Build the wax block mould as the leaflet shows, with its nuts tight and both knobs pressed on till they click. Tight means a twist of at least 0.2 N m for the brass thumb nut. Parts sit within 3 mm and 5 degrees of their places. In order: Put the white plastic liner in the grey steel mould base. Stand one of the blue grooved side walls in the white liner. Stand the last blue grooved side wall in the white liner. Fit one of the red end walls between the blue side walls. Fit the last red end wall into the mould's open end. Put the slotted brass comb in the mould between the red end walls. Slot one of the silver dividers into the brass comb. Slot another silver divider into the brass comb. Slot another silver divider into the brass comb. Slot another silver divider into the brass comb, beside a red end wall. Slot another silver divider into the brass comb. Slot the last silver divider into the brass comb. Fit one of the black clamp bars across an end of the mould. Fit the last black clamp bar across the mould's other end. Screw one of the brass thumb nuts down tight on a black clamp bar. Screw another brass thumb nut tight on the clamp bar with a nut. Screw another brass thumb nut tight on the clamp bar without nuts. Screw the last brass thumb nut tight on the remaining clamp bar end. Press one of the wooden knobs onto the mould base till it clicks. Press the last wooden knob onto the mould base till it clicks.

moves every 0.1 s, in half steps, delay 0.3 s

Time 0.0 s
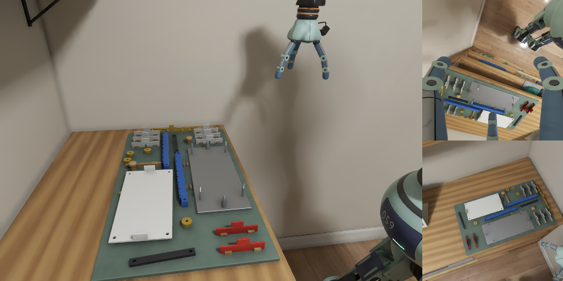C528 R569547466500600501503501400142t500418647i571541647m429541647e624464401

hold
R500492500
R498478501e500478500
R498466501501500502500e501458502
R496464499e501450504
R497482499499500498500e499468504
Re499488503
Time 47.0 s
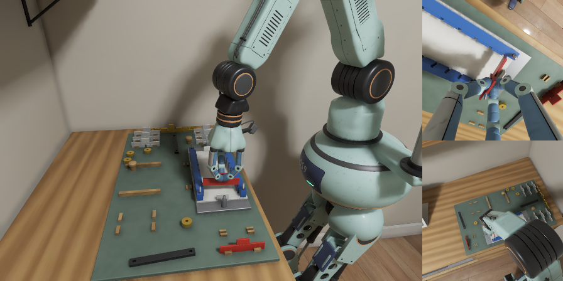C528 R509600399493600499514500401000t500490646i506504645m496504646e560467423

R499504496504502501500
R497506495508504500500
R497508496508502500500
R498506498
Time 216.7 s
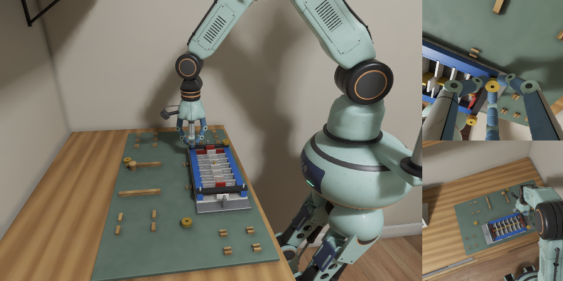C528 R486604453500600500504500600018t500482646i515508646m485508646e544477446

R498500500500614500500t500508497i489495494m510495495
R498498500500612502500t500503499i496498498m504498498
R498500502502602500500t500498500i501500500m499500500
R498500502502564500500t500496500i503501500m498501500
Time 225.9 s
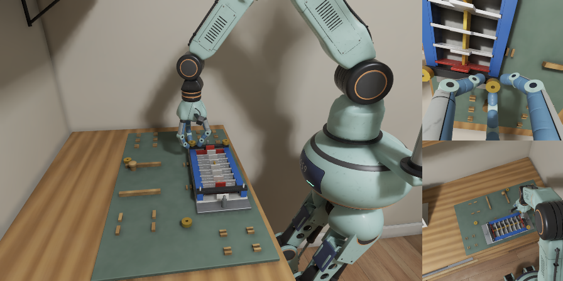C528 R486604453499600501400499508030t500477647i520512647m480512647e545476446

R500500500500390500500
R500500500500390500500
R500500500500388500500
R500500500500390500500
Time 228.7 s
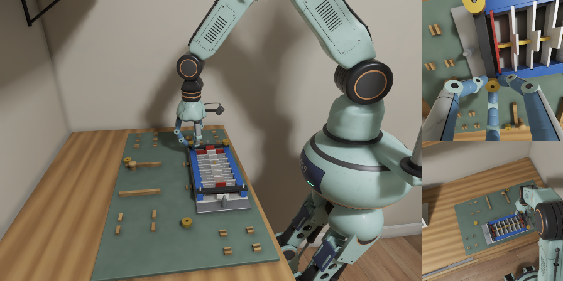C528 R486604453499600500439500420018t500483647i515509647m486509646e545477446

R500498500500610500500
R500498498500610500500m511490493
R500498498500612500500
R502498500500612500500
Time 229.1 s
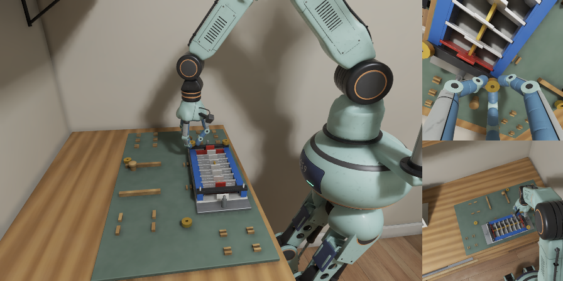C528 R486604453499600501400499492018t500483647i515509647m486509646e545477446

R502498500500610500500
R500498498500610500500
R500498498500612500500
R502498498500610500500
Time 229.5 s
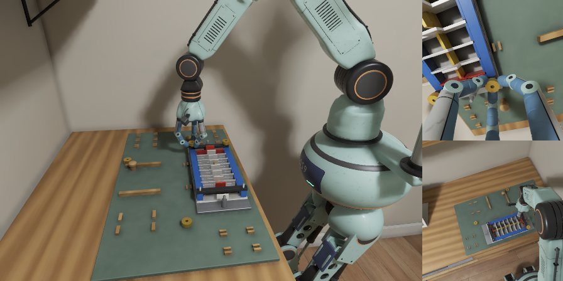C528 R486604453500600501428499570018t500483647i515510646m485509646e544477446

R500498498500610500500
R500498498500610500500
R500498498500612500500
R500498498502612500500
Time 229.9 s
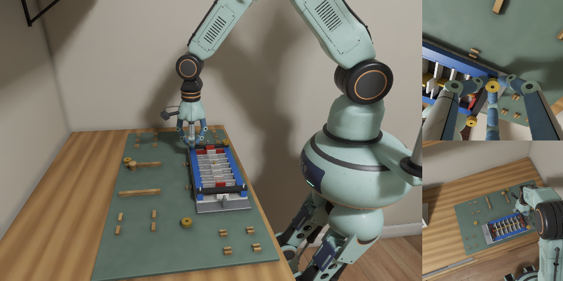C528 R486604453500600500504500600018t500483646i515510646m485509646e544477446

R500498498502610500500t500509497i490493495m509492495
R500498498500610500500t500503499i497497499m503497499
R500498500500604502500t500499500i501500500m499501500
R500498500500566500500t500497500i502502500m497501500
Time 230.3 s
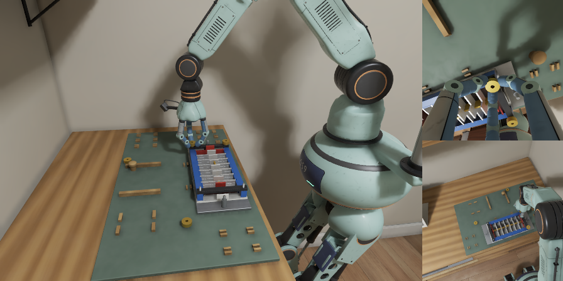C528 R486604453500600500577500564018t500483647i515510646m485509646e544477446

R500498500500522500500t500496499i503503499m496502499
R500500500
Ri502501500m498501500
R500500500500492500500t500499500
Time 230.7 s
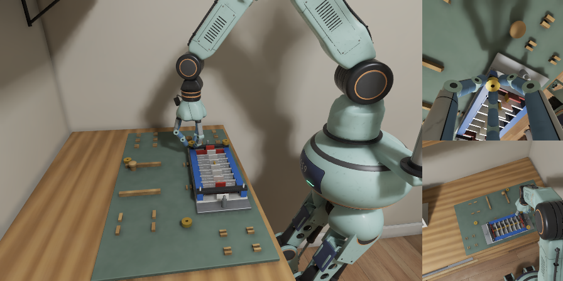C528 R486604452500600500600500508024t500480647i517511647m483510646e545477446

R500500500500454500500i501499500
R500500500500412500500m499500500
R500500500500392500500
R500500500500388500500
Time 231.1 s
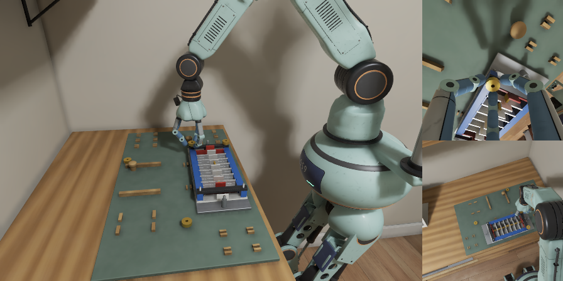C528 R486604452500600500597500523029t500478646i519512647m481512646e545477446

R500500500500388500500
R500500500500390500500
R500500500500390500500
R500500500500390500500
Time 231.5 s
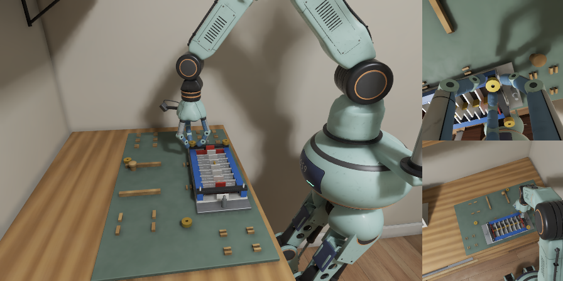C528 R486604453500600500549500587029t500478646i520511646m480512646e545477446

R500500500500390498500
R500500500500390498500
R500500500498390500500
R500500500498388500500
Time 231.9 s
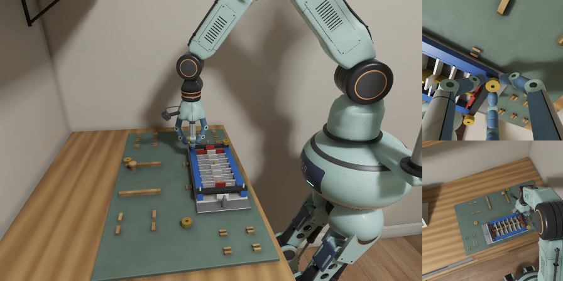C528 R486604453500600501477499597029t500478646i520511646m480512646e545477446

R500500502500390500500
R500500500500388500500
R500500500500388500500
R500500500500388500500
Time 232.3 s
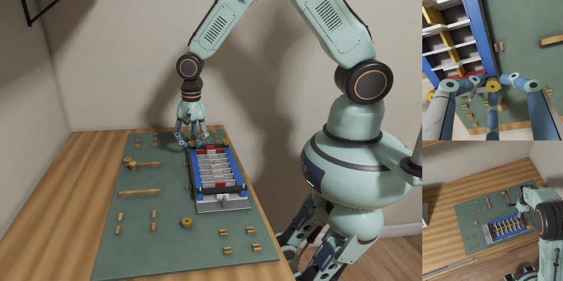C528 R486604453499600501408499539029t500478646i520511646m480512646e545477446

R500500500500390500500
R500500500500390500500
R500500500500388500500
R500500500500388500500
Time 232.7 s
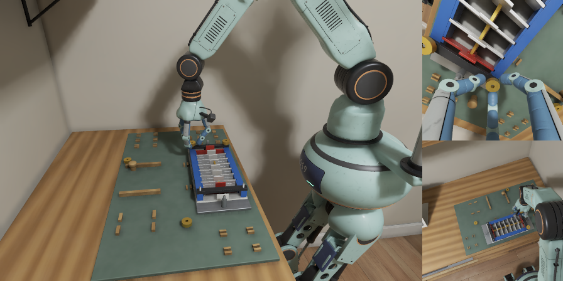C528 R486604453499600501406499466029t500478646i520511646m480512646e545476446

R500500500500388500500
R500500502500388500500
R500500502500390500500
R500500500500392500500
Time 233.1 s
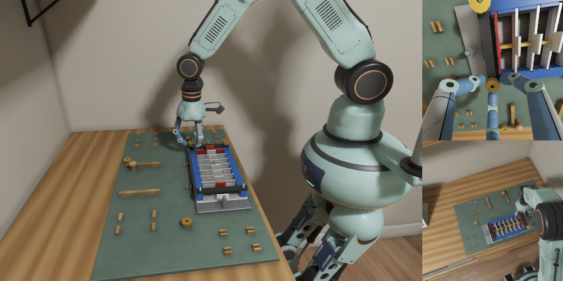C528 R486604453499600500462500407029t500478646i520511646m480512646e545476446

R500500500500390500500
R500500500500388500500t500504500i496498500m503498500
R500500500500388500500
R500500500500398500500t500504500i496498500m503498500
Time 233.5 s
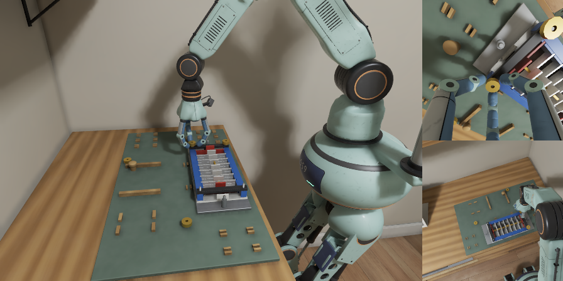C528 R486604453499600500553500415029t500478646i520511646m480512646e545477447

R500500500500438500500t500504500i496497500m503498500
R500500500500478500500t500499500i496497500m504498500
Rt500501499i499499499m501500499
Rt500506498i494497497m506497497
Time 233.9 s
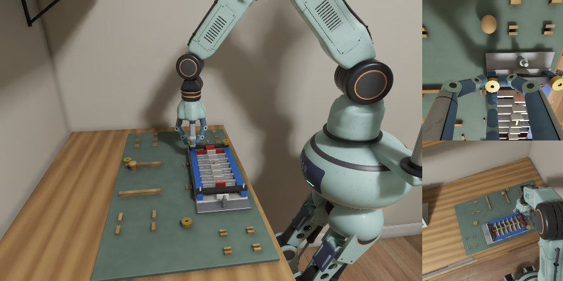C528 R486604453500600500594500466022t500481647i516510647m483510646e545477447

R500500500500510500500t500511496i490494494m511495495
R500500500500548500500t500512495i487492493m513493494
R500500500500588500500m513493493
R500500500500606500500t500510495i486494493m512492493
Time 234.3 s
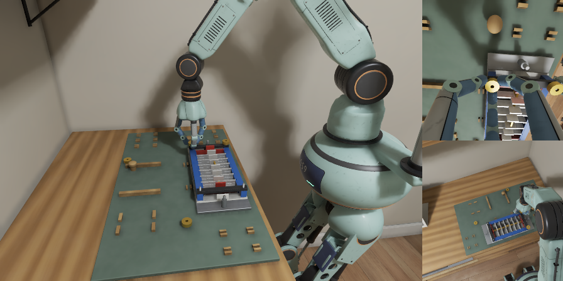C528 R486604453500600500595500470020t500482647i515509647m484509646e545477447

R500500500500612500500
R500498500502612500500m511491494
R500498500502610500500
R500500500500612500500
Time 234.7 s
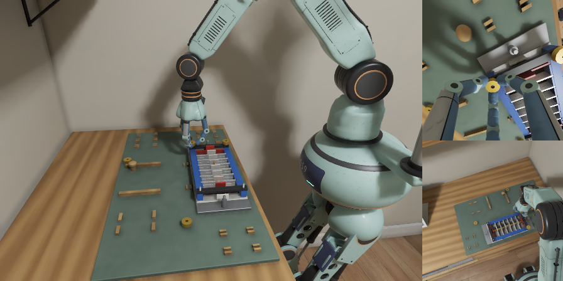C528 R486604453499600500557500418018t500483646i515508646m485510646e545477447

R498500500500612500500
R498498500500610500500
R498498500500610500500
R498500500500612500500
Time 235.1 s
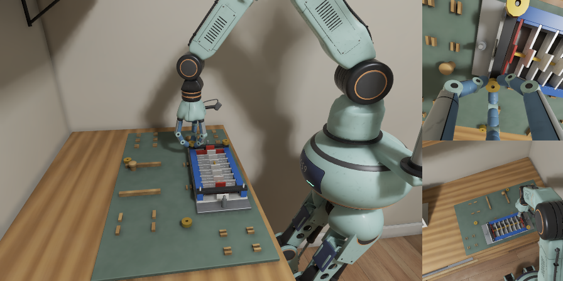C528 R486604453499600500476500403018t500483646i515508646m485510646e545477446

R498500500500612500500i485495493m511490494
R498498502500610500500
R498498502500612500500
R498498502502612500500
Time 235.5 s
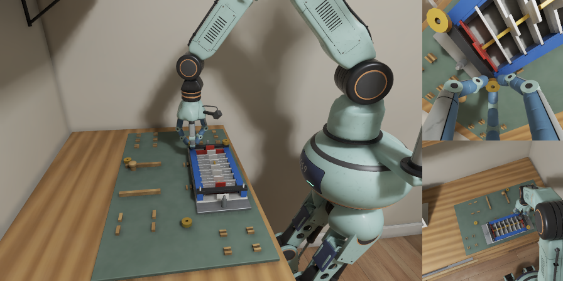C528 R486604453500600500412500453018t500483646i515508646m485509646e544477446

R500498502502612500500
R500500502500610500500
R500500502500610500500
R500498502500612500500
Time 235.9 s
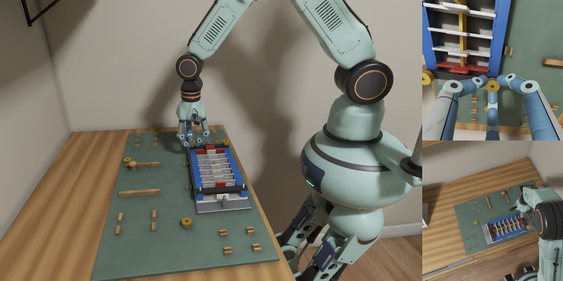C528 R486604453500600501406500535018t500483646i515508646m485509646e544477446

R500498502500612500500
R500498502502612500500
R502498502502612500500i485496493m511491493
R502498502500612500500
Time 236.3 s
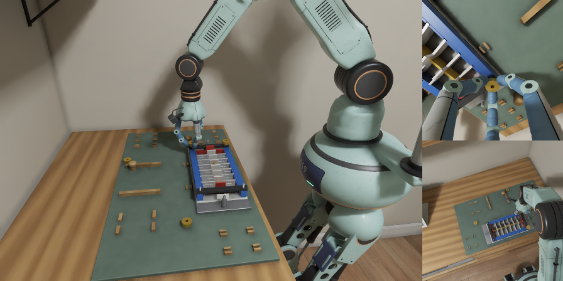C528 R486604453500600500463500593018t500483646i515508646m485509646e544477446

R502498502500612500500
R502498500502610500500
R502498500502610500500t500508497i489497495m509493495
R502498500500612500500t500503499i496499499m503498499
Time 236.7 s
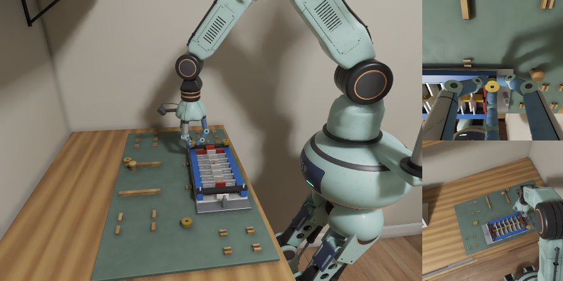C528 R486604453500600500554500584018t500482646i514508646m484508646e544477447

R502498500500604500500t500499500i501500500m499501500
R500498500500564500500t500497500i503501500m497501500
R500500500t500496499i503502499m497501499
Rm498501500
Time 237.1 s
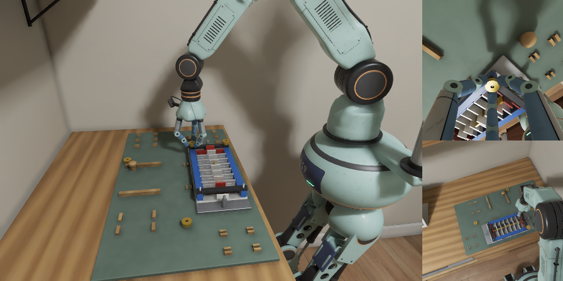C528 R486604453500600500596500526020t500482647i515508647m484509647e544477447

R500500500500500500500t500499500i502502500
R500500500500492500500t500499500
R500500500500454500500m499501500
R500500500500412500500t500499500i501501500
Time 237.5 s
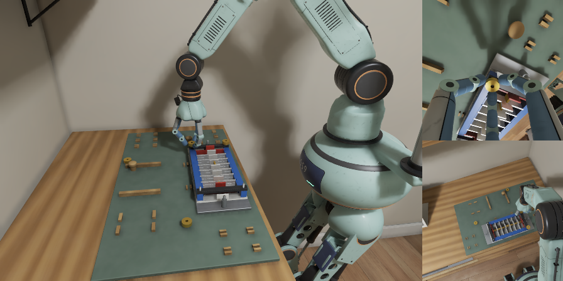C528 R486604453500600500600500508027t500478646i518510646m481510646e544477447

R500500500500394500500
R500500500500388500500
R500500500500388500500
R500500498500390500500
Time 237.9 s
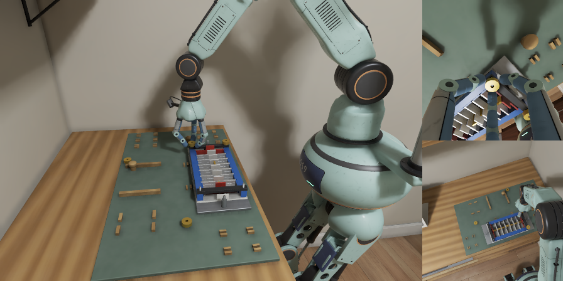C528 R486604453500600500587500550029t500477646i519511646m480511646e544477447

R500500498498390500500
R500500500498390500500
R500500500500390500500
R500500500500390500500
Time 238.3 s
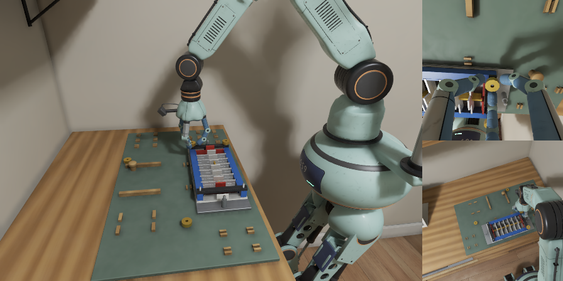C528 R486604453500600500510500600030t500477646i520511646m480511646e544477446

R500500500500388500500
R500500500500388500500
R500500500500390500500
R500500500500390498500
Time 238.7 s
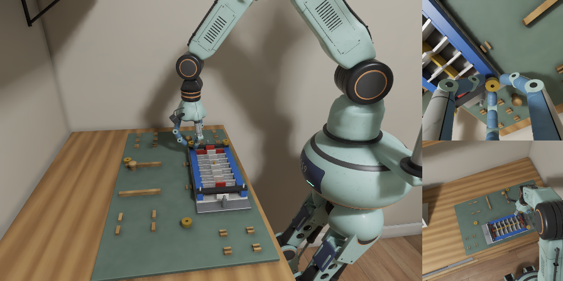C528 R486604453499600501432499574030t500477646i520511646m480511646e545477446

R500500500500388498500
R500500500498390500500
R500500500498390500500
R502500500500390500500
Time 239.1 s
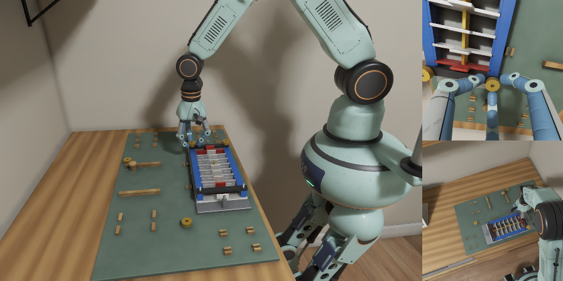C528 R486604453500600501400500509030t500477646i520511646m480511646e545477446

R500500500500388500500
R500500500500390500500
R500500500500392500500
R500500500500388500500
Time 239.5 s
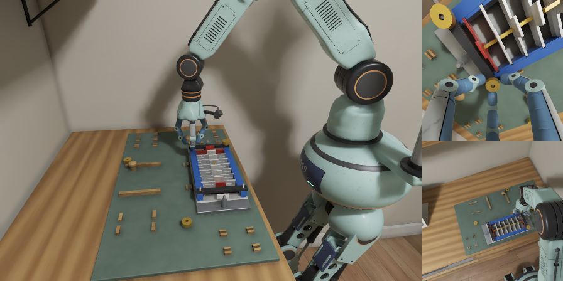C528 R486604453499600500435500424030t500477646i520512646m480511646e545477446

R500500500500388500500
R500500500500390500500
R500500498500392500500
R500500498500390500500t500504500i496498500m504498500
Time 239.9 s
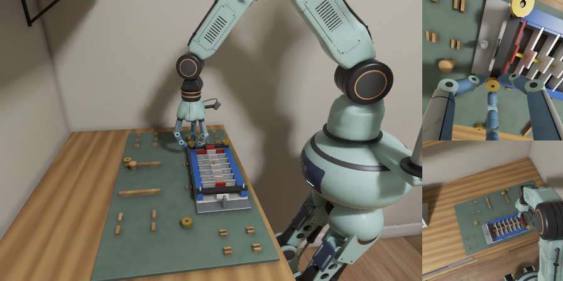C528 R486604453499600500503500400030t500477646i520512646m480511646e545477446

R500500500500388500500
R500500500500398500500i496498500m504498500
R500500500498434500500t500504500i496497500m504498500
Rt500499500i496497500m504498500
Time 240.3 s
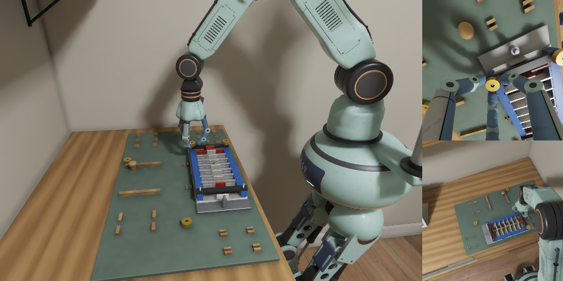C528 R486604452500600500576500435026t500479646i518511646m481510646e544477446

Rt500499500i499499499m501500499
Rt500509496i488493493m512494493
R500500500500508500500t500518492i478487486m522488486
R500500500502550500500t500522488i472483480m528485480
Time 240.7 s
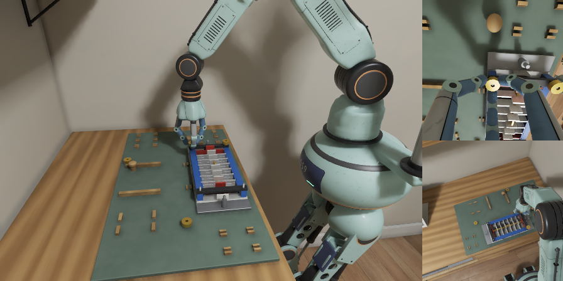C528 R486604452500600500595500469022t500480646i516510647m484508647e545477446

R500500500502594500500m527486481
R500498500500612500500
R500498502500618500500m526487482
R502498502500618500500
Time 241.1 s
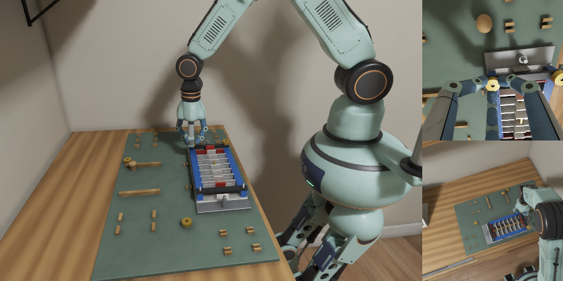C528 R486604452500600500578500437017t500483645i515509646m486507645e544477446

R502498500500616500500
R502498500500616500500
R502498500500616500500
R502498500500616500500
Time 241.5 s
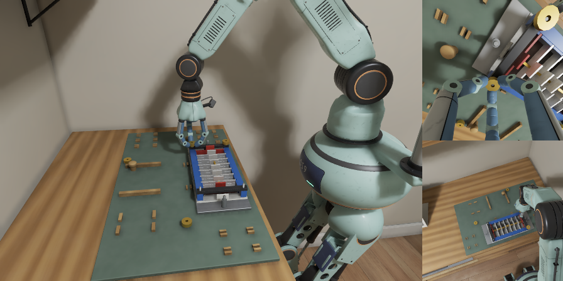C528 R486604453499600500512500401017t500483645i514509646m486507645e545477446

R502498500500618500500
R502498498500616500500
R502498498500616500500
R502498498500618500500m527488482
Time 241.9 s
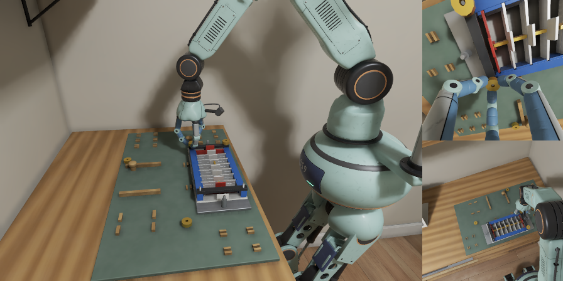C528 R486604453499600500423499437017t500483645i514509646m486507645e545477446

R502498498500618500500
R502498498500618500500
R499498496500618500500
R499498496500618500500
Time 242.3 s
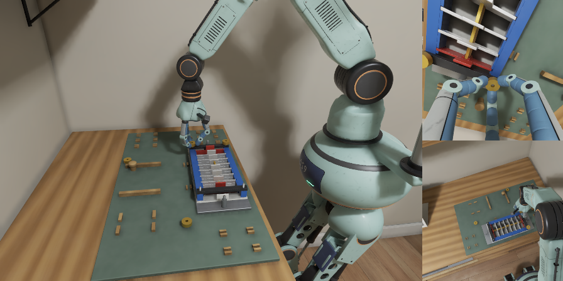C528 R486604453499600501402499520017t500483645i515509646m486507645e545477446

R499498496500614500500
R497498496500588500500i472486480
R498498498500564500500
R498498498500554500500i469489480m523483482
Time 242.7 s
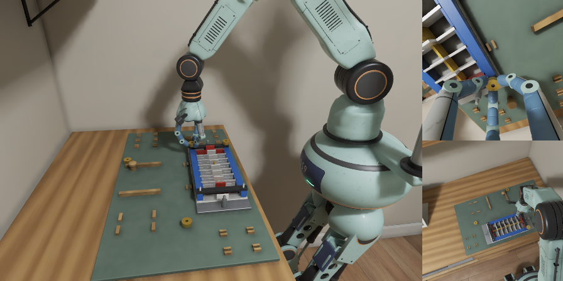C528 R487604453500600501453499588017t500483645i516508646m488509645e544477446

R498498498500550500500
R500498500500550500500t500519490i468493481m522478482
R500498500500550500500
R500498500500550500500i467497481m519475482
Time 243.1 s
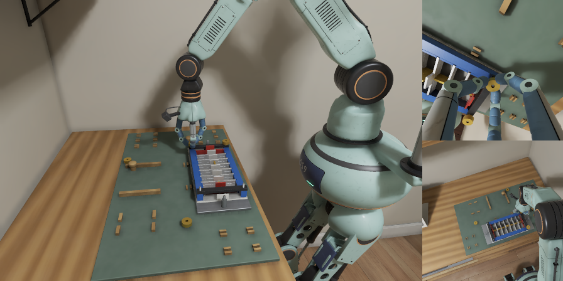C528 R486604452500600500490500599017t500484645i516504645m490513645e544477446

R500498500500548500500t501518490i467498481m519473482
R502498500500536500500
R502498500500524502500t501518490i466500481m518472482
R502498500500518500500t501518490m517471481
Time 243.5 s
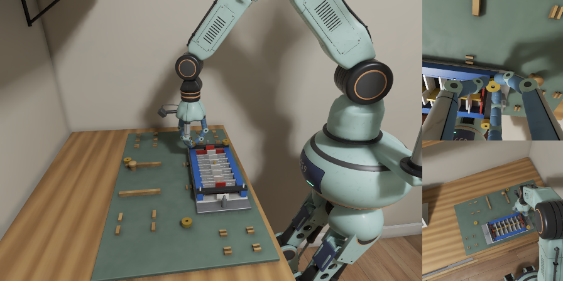C528 R486604452500600500531500595017t500484645i516502645m490514645e544477446

R502498500502516500500t501518490i465501481m517470481
R500500500500498500500t501518490i465502481m517469481
Rt501518489i465503480m517469480
Rt501518490i465503480m517468480
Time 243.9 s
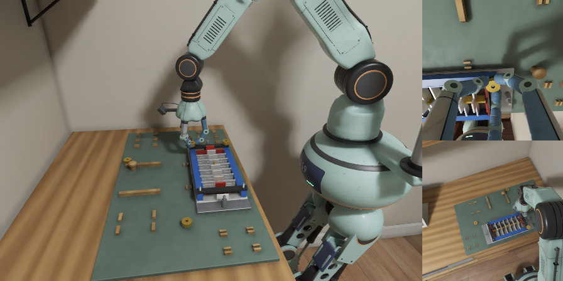C528 R486604452500600500544500590017t500484645i516502645m490514645e544477446

Rt501518490
Rt501518490i466503480m518468479
R500500500500500500500t501518490m518468479
Rt501518490i466502481
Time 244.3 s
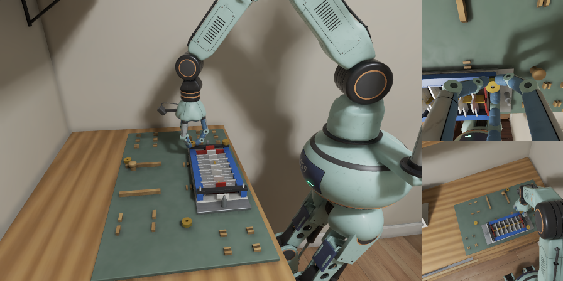C528 R486604453500600500541500591016t500484645i515504645m488513646e544477446

Rt501518490i467502481
Rt501518490m520468478
Rt501516491i470498483m521472480
R504500497t501508497i486498494m511488493
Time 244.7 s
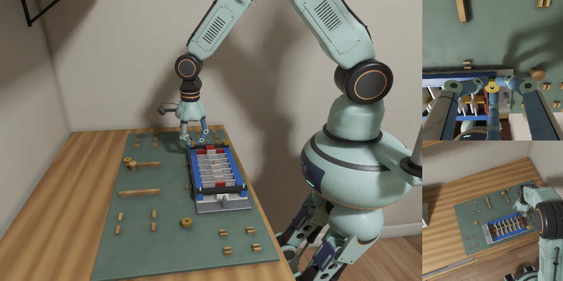C528 R486604453500600500540500592016t500484645i513506645m485511646e544477447

R504498497t500499500i501500500m501501500
Rt500497500i502502500m498502500
R504500497500502500500t500496500i503503500m496502500
R502500500t500496500m496501500
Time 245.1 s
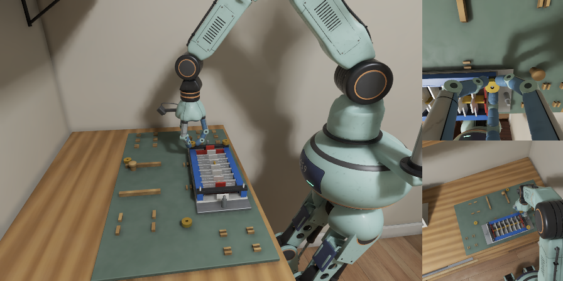C528 R486604453500600500540500591017t500484645i515505646m485511646e544477447

Rt500498500
Ri500502499
hold
hold
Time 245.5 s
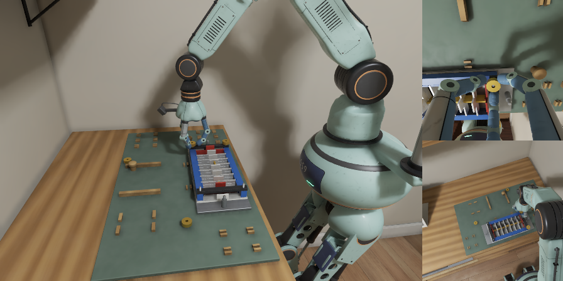C528 R486604452500600500541500591026t500479645i519508646m481514647e544477446

hold
R499490496500496500500t500499501i502502501m499500500
R500478492500488500500t500497501i503503501m497500500
R502478477500466502500t500496501i503503501m497499500
R500488461500440500500
R502498449500418500500
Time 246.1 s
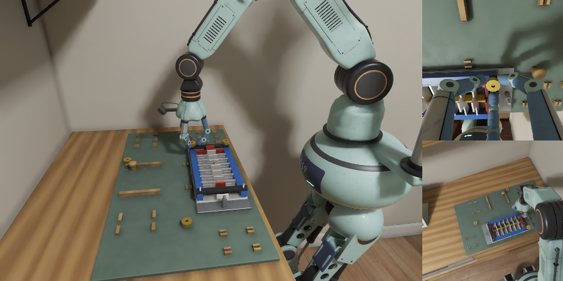C528 R486603452500600500540500592028t500479645i519509645m480514647e545476446

R502500440498406500500t500499500
R502500438498400500500
R502500436500396500500
R502500436500398500500
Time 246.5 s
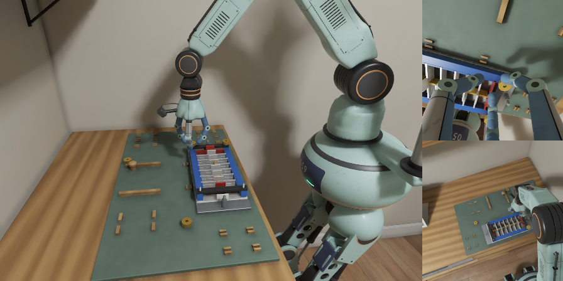C528 R486600444499600500499500600034t500475646i522512646m478513647e547475443

R502500436498398500500
R502500436498398500500
R502500436498398500500
R502500436500398500500
